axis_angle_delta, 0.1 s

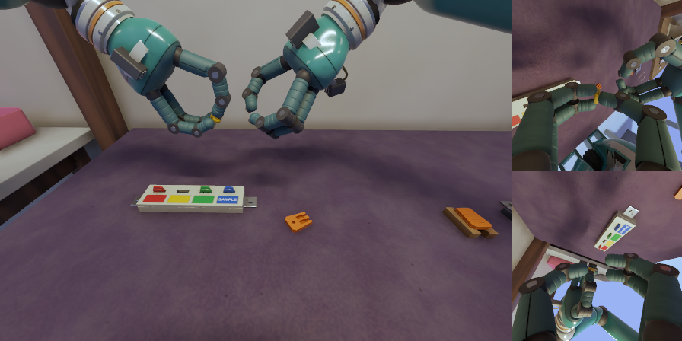R 478 7 136, -3 70 -71, -90 -33 -29, 22, tips 0 -20 130, 12 18 130, -12 19 130. L 475 55 133, -1 -71 -71, -14 -70 70, 1, tips 0 10 129, 12 -8 130, -12 -8 130. Base. Head 0 36. Camera 195 0 244, 81 0 -59, 0 -100 0

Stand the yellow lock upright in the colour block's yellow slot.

right position: -0.9 -4.7 1.3; rotation: -0.19 -0.47 0.86 13.6; gripper: 2.2; thumb: 0.0 0.0 0.0; index: 0.0 0.0 0.0
left position: -0.5 1.8 0.1; rotation: 0.13 -0.50 -0.86 15.9; gripper: 0.0; thumb: 0.0 -0.2 -0.1; index: 0.0 0.2 -0.1; middle: 0.0 0.2 -0.1
base: 0.0 0.0 0.0
head: -0.1 -0.1
